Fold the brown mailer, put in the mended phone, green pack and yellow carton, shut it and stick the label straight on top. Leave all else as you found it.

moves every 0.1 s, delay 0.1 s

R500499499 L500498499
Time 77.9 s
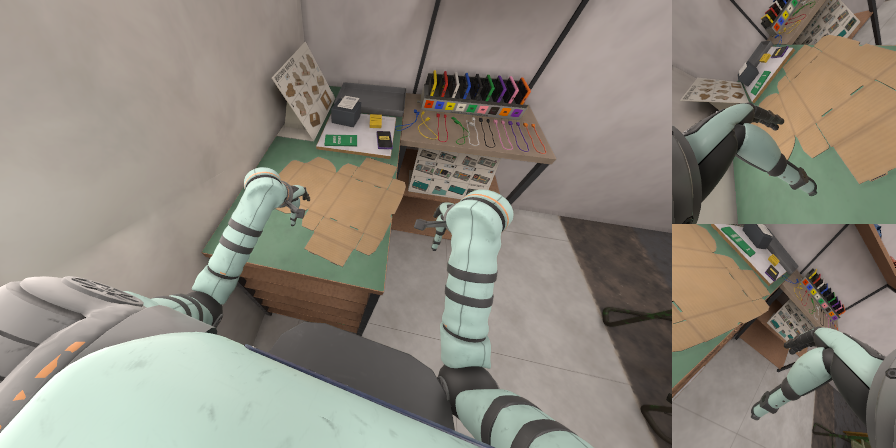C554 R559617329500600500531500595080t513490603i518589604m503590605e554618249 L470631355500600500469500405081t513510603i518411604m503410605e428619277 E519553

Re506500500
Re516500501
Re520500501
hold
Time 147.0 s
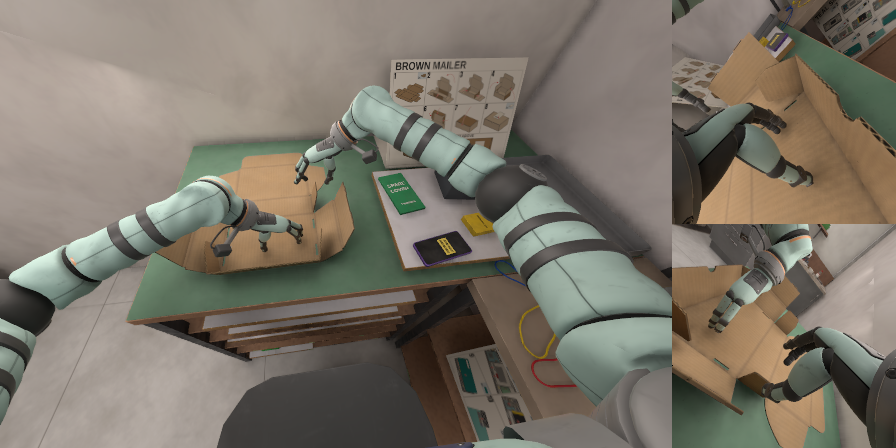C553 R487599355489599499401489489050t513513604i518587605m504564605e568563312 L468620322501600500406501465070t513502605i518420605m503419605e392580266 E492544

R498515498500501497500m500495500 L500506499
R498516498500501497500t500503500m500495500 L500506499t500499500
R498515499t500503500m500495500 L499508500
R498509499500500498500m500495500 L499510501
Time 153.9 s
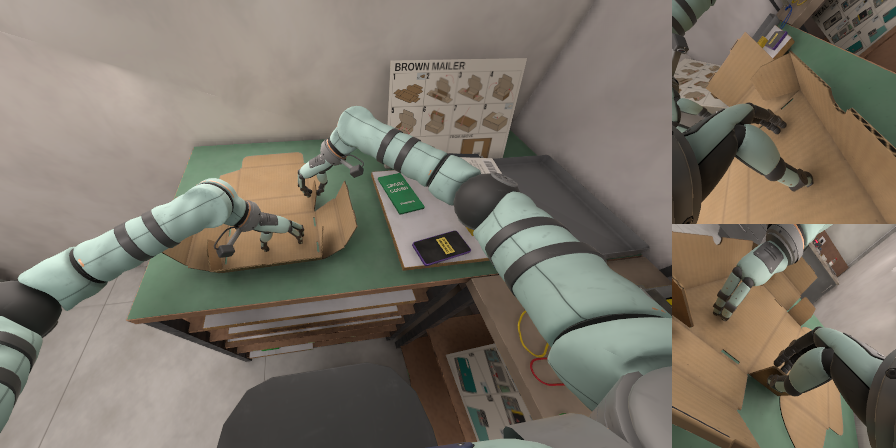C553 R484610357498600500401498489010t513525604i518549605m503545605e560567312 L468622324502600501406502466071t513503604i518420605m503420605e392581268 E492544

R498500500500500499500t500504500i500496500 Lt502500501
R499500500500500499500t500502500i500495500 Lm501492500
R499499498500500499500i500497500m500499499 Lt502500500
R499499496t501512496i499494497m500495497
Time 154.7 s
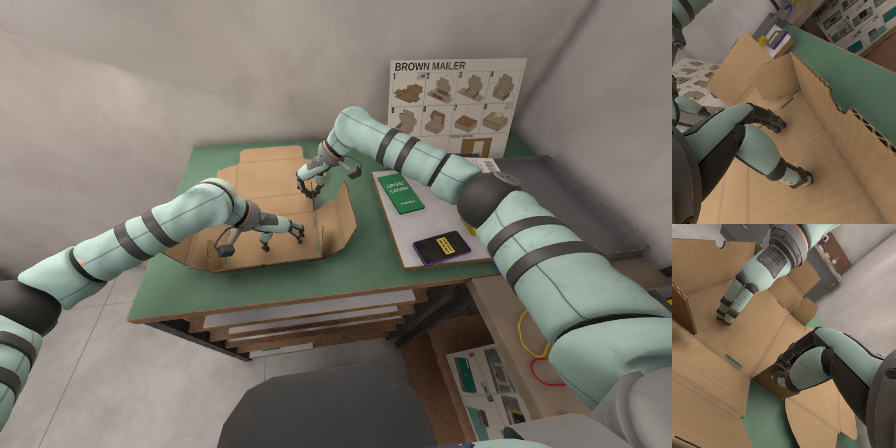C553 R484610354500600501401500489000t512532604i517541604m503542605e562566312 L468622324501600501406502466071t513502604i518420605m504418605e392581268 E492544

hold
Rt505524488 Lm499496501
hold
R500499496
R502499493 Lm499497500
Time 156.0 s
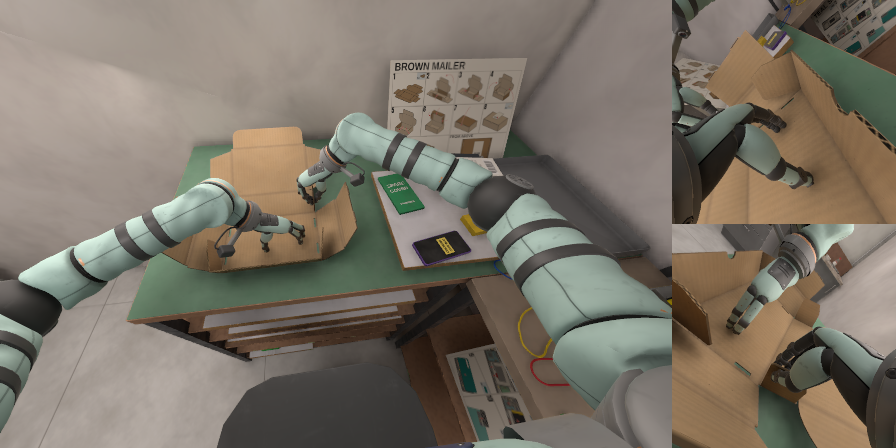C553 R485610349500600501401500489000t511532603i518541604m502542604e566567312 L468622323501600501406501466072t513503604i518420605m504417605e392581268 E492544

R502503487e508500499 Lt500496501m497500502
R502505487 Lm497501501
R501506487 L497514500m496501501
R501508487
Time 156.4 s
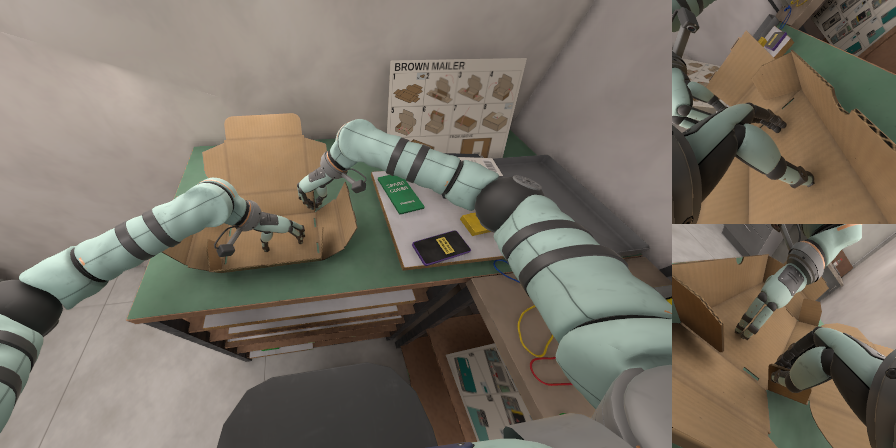C553 R486611345500600502401500489000t511531604i517541604m503541604e570567311 L468622324502600501406502467072t514503604i518420605m504418605e392581268 E492544

R501510487 Lt499495501
R501511488 Lt498495501m498502501
R501512490t508525487m502491496 Lm498503501
R501513492 Lt498494501
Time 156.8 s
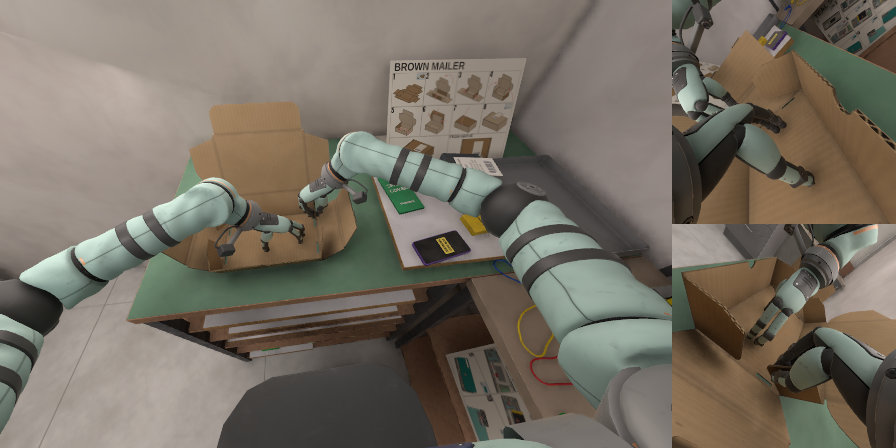C553 R486614341500600502401500489000t511531604i517541604m503541604e572570310 L468622324501600501406502466072t514503604i518420605m503417605e392581268 E492544

R501513493
R501513495 Lm499504502
R500513496 Lt498494501
R500513497 Lt497493501m500505502
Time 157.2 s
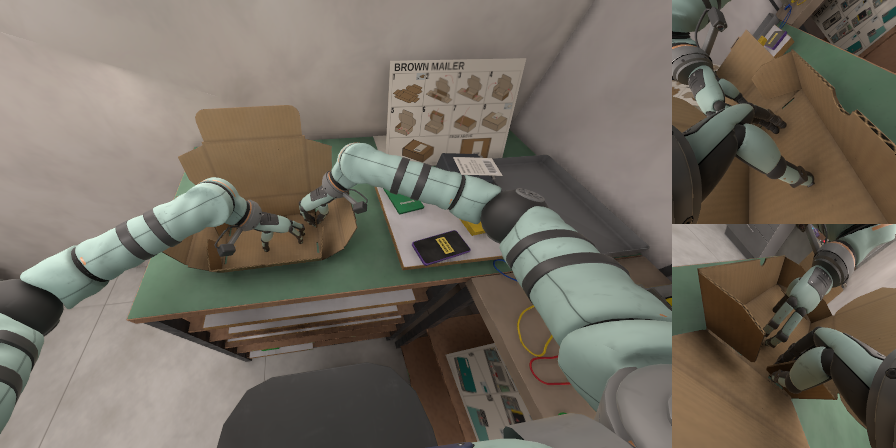C553 R487618338499600502401500488000t511531603i517541604m502541604e573572309 L468622324501600501406502466072t514503605i518420605m502417605e392581269 E492544

R501512498
R501511499 Lm501505501
R500509499 Lm501506501
R500510500 Lt497493500
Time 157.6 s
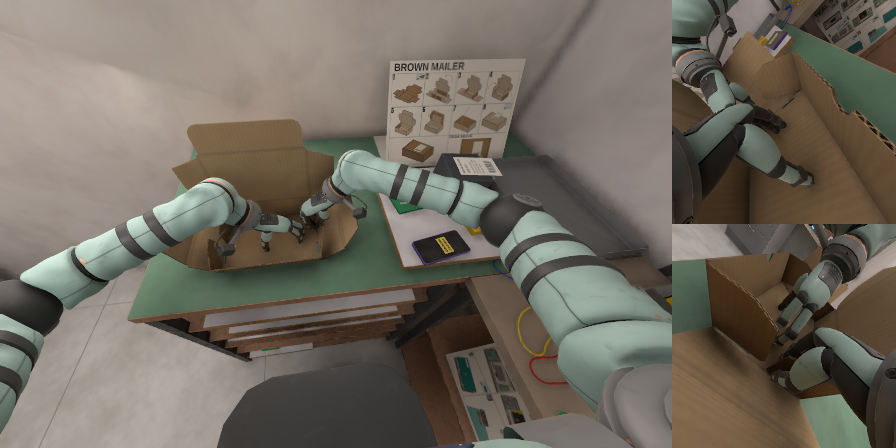C553 R487621338499600502401499489000t511531603i517541604m502541604e573574309 L468622325502600501406502466072t514503605i518420605m502417605e392581269 E492544

Rt505524489
Lt497492500m501507501
Lm502507501
Lt496491501m502508501
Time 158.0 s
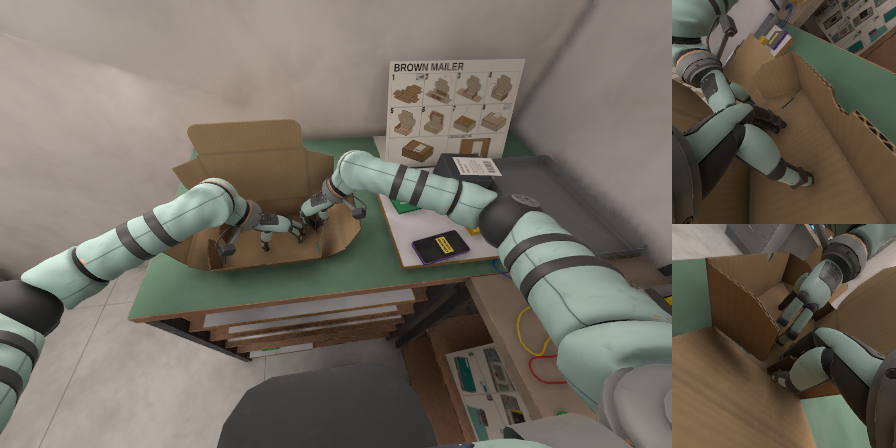C553 R486622338499600502401499489000t511531603i517541604m502541604e573574309 L468622325502600501406502466072t513503604i518420605m502417605e392581269 E492544

hold
L498513500t496492501i500498500m502507501
L496505500t496493501
L495494499
L494476500t495494501
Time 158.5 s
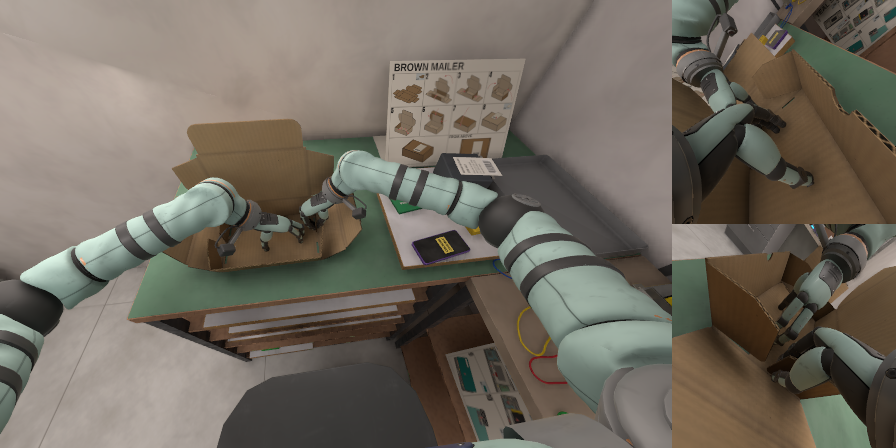C553 R486621338499600501401499489000t511531603i517541604m502541604e573574309 L468622325501600501406502465071t513502604i518418605m503418605e392581269 E492544

L494457499t500497500i500502500m500503500
R502509499 L498453492t502498500i500507500m499505499
L503457484t503500499i500511500
L511472473t502499500i500505500m499504500
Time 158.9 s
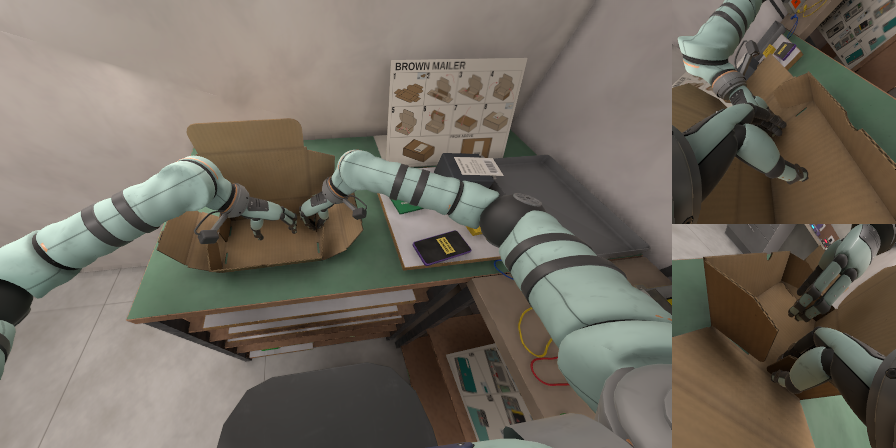C553 R487621337500600501401500489000t511531603i517541603m502541604e574574308 L466607322502600501406502466060t511495605i518421605m504425606e388572269 E492544

L518488463t501497500i500505500m500502500
L522497458t501498500i500501500
L523501457t501490500i500507500m500503500
R502509499502501500500 L521514466t500499500i500501500m500501500e506517500
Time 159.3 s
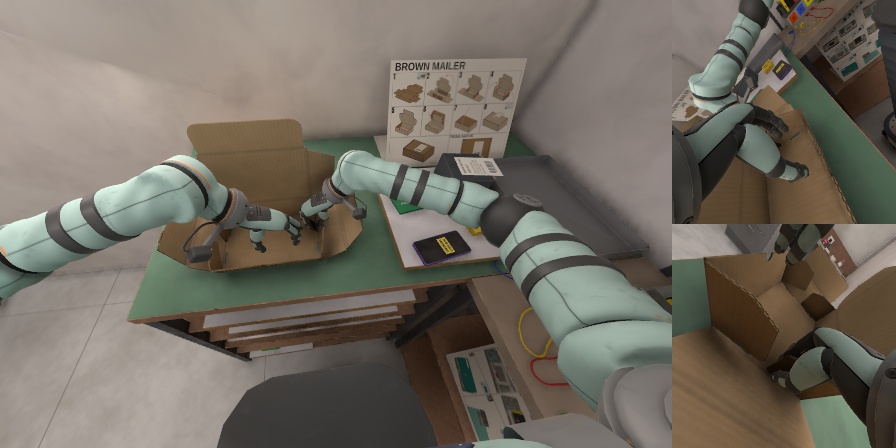C553 R487621337499600501401500489000t511531603i517541603m502541604e574574308 L473599308502600501406502466052t512494605i518428605m503429605e386567268 E492544

R502509498505502500500 L517528481m500499500
R502509498509503501500 L510526502m500499500
R502509498513504502500 L502516520
R502509497514504502500 L498508522
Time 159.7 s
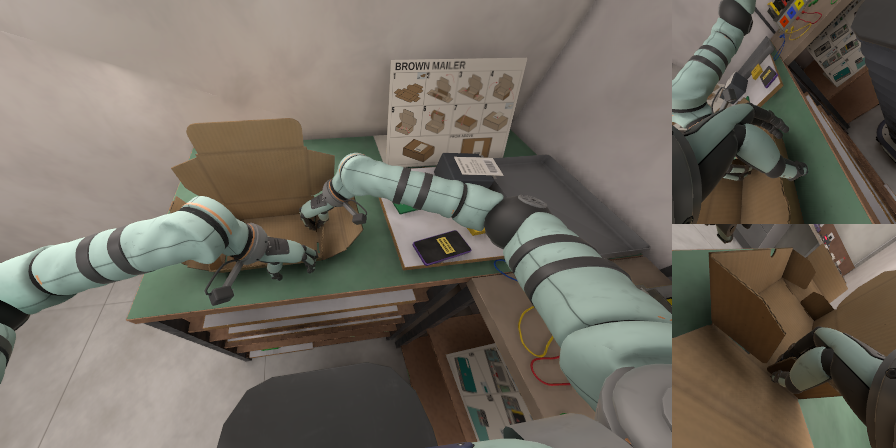C553 R487621337498599511400499491000t510531603i517541603m502541604e577574307 L480608299502600501406502466049t513492605i518430605m503430605e389575268 E492544

R502509497514504502500 L498503516
R502509497515504502500 L499500509
R501509497515504502500
R501509497515504502500 Lm499499500
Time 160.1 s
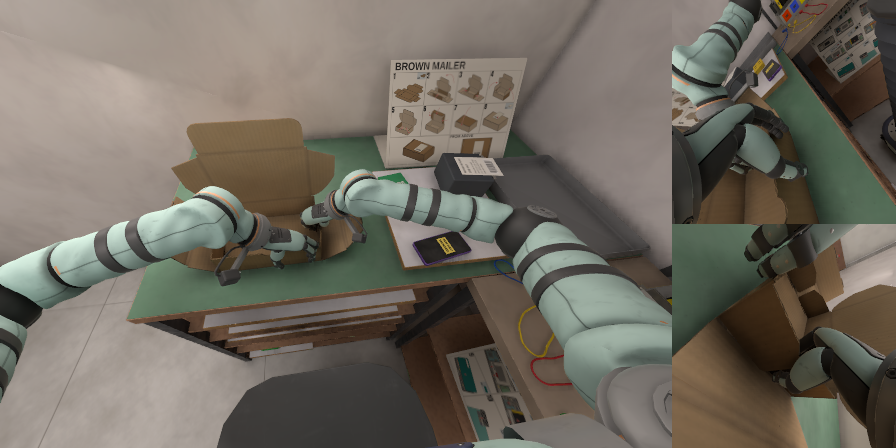C553 R487621337495594534400496496000t509532603i517540603m501542605e582578304 L480610306503600501406503466050t513492605i518429605m504430605e391575269 E492544

R501509498515504502500
R501509498515505502500 Lm499499500
R502509498516505502500
R502509498513504502500
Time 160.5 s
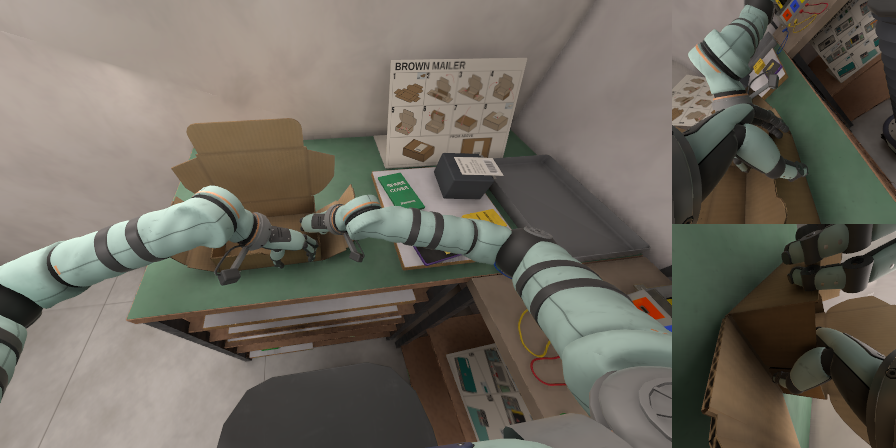C553 R487622336495583555400493501000t509531603i517539603m501543605e584587299 L479610306502600501406503466050t513492605i518429605m504429605e391575269 E492544

R501508499510503501500 L500500500
R502508499 L497499492m499500500
L492499482500501500500
L480498475
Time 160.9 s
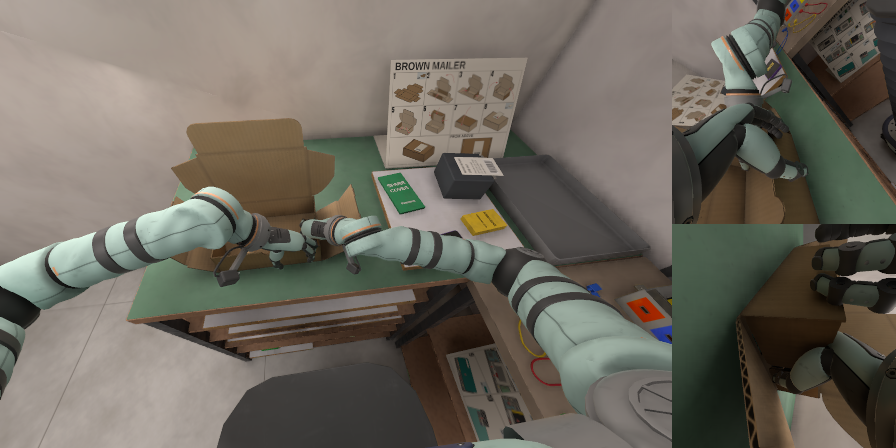C553 R487622336495575566401490504000t509531603i517539602m501543606e584593294 L479610305502600501406502466050t513492605i518429605m503429605e390575268 E492544

R502508499503500500500 L466497473500502499500m501500500
L456497479500503499500
L450498486499503500500
L448499490499502500500e473476453
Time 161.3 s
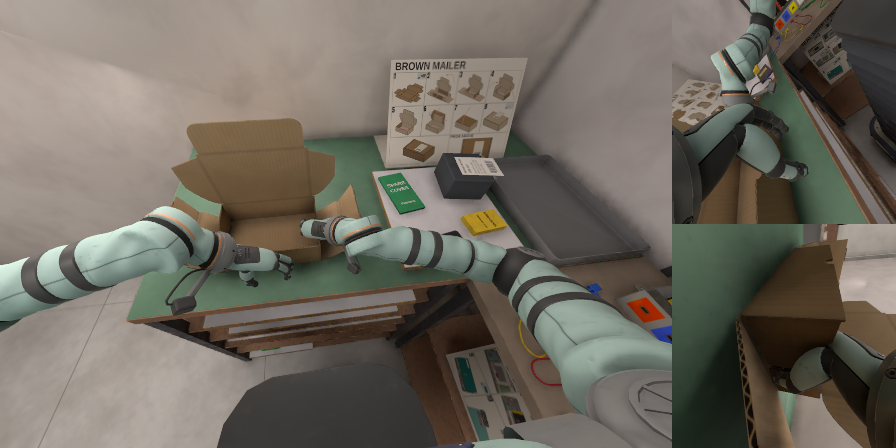C553 R487622336495575566401490504000t509531603i517539602m501543606e584593294 L465609294503600502405504469051t513492605i518429605m503429605e378570254 E492544

L447499492500502500500e479476454
L447498492500503500500e483471457
L448498492500503500500
L448498492500502500500
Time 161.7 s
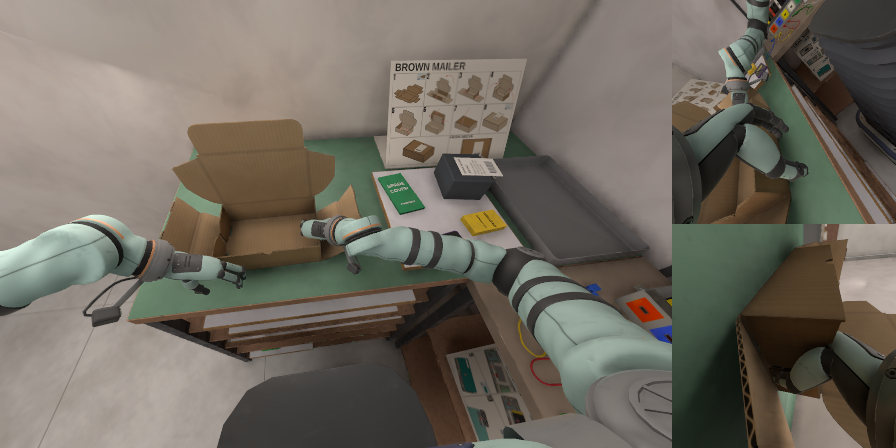C553 R487622336495575565401490504000t509531603i517539602m501543606e584593294 L442609290504600502404504473051t513492605i518429605m504429605e368559233 E492544

L447498491499502500500
L447498492499503500500
L447498493500503499500
L448498499
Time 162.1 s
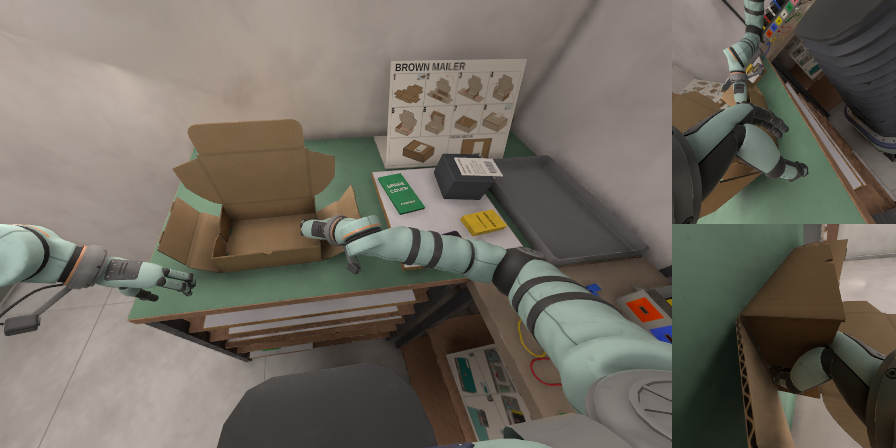C553 R487622336495575565401490504000t509531603i517539602m501543606e584593294 L419609286505600501403505476051t513492605i518429605m504429605e366545219 E492544

L450498509500502500500
L461498525
L474498540
L485498550
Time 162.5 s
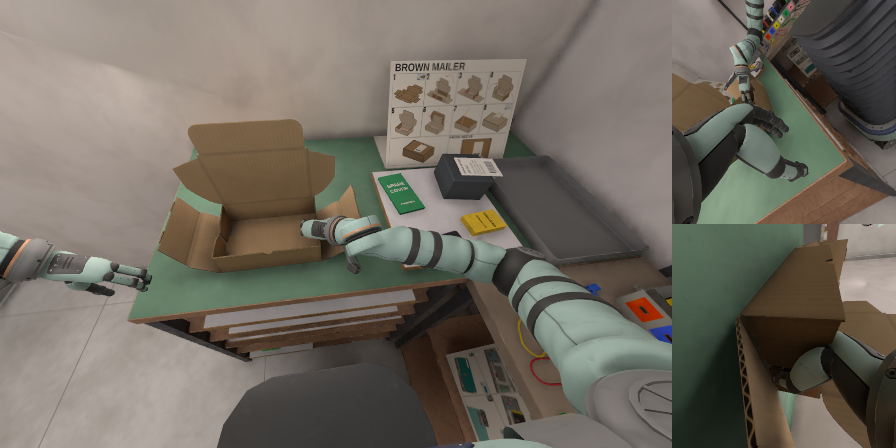C553 R487622336495575565401490504000t509531603i517539602m501543606e584593295 L400609288507600501402507479051t513492605i518429605m504429605e366545219 E492544

L492498553
L497498545
L499497533
L500498519501500501500
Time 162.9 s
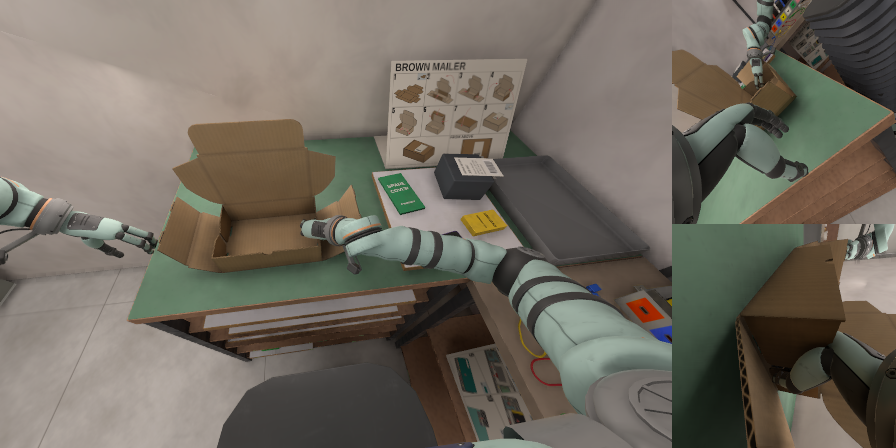C553 R487622336495575565401490504000t509531603i517539602m501543606e584593294 L393608310507600501402507479051t513492605i518429605m504429605e369560236 E492544

hold
L501498501
L501498500
L502499501t500499500i500501500m500501500
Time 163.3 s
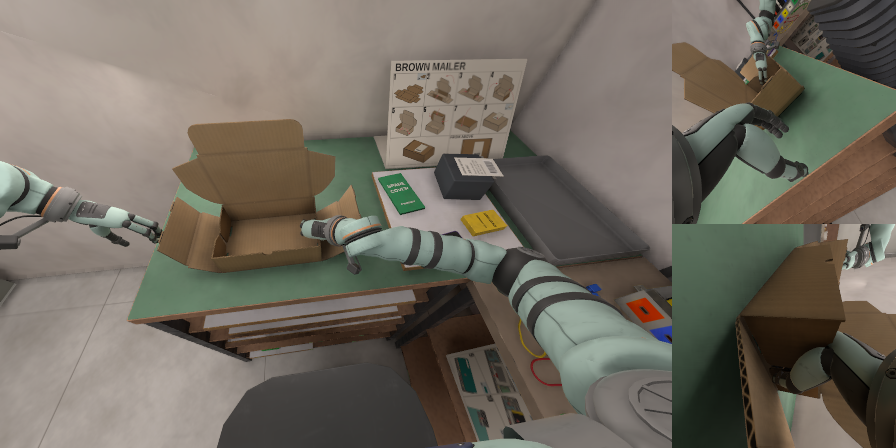C553 R487622336495575565401490504000t509531603i517539602m501543606e584593294 L392608315506600501402506479051t513492605i518429605m504429605e370561241 E492544

L517497504500500498500t500498500i500502500
L535495509501500495500t500500499i500501500
L539489509502500493500t500497500i500502500m500501500e504505510
L534483506502500491500t500499500i500499500e502500506
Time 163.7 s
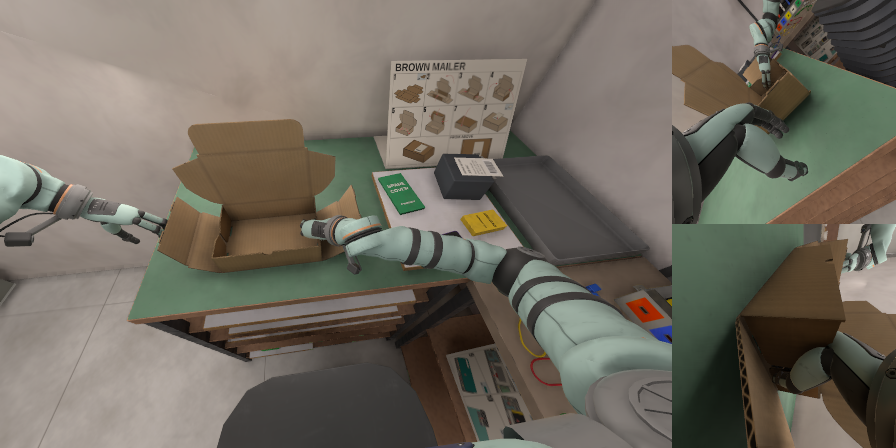C553 R487622336495575565401490504000t509531603i517539602m501543606e584593294 L400607317510600502403510479048t513491605i518431605m504430605e371563243 E492544

L532483504502500490500
L534487505502500489500t500501500i500499500
L535494505502500489500
L535501505502500489500
